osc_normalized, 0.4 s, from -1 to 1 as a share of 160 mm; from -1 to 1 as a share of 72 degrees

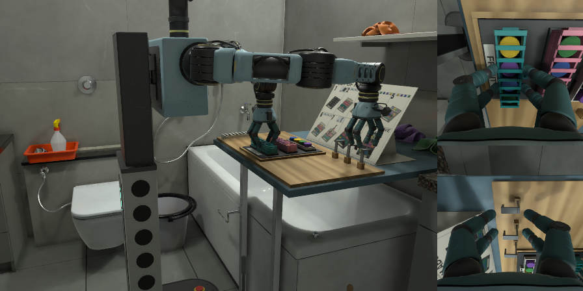R 602 -252 98, 0 0 -100, -100 0 0, 44, tips 19 -30 131, 19 30 131, -19 30 131, -19 -30 131. L 367 4 56, 0 -1 -100, 100 0 0, 32, tips 18 24 130, 19 -24 131, -19 -24 131, -19 24 131. Base. Camera -218 -1133 380, 33 91 -26, 94 -34 0

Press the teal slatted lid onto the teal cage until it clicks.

[-0.002, 0.001, 0.002, 0.000, 0.000, 0.000, 0.21, 0.000, 0.000, 0.000, 0.000, 0.000, 0.000, 0.000, 0.000, 0.000, 0.000, 0.000, 0.000, -0.006, -0.001, -0.066, 0.000, 0.000, 0.000, 0.69, 0.000, 0.000, 0.000, 0.000, 0.009, -0.008, 0.000, 0.008, -0.007, 0.000, -0.005, -0.006, 0.000, 0.000, 0.000]
